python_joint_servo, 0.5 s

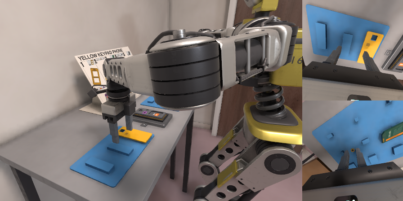R joints 86 51 -103 115 -99 77 -95, 386 -196 26, 0 0 -100, 33 94 0, 22. L joints 86 64 -96 108 -95 81 39, 415 299 53, 0 0 -100, -9 -100 0, 66. Torso joints 392. Base. Camera 157 700 362, 33 -86 -39, -93 -35 -2
right.servo_j([1.502, 0.893, -1.793, 2.009, -1.730, 1.339, -1.662])
right.gripper.move(0.022)
left.servo_j([1.497, 1.125, -1.680, 1.882, -1.654, 1.408, 0.679])
left.gripper.move(0.066)
torso.move(0.392)
base.move(0.000, 0.000, 0.000)

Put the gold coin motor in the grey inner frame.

right.servo_j([1.475, 0.885, -1.805, 1.997, -1.758, 1.315, -1.659])
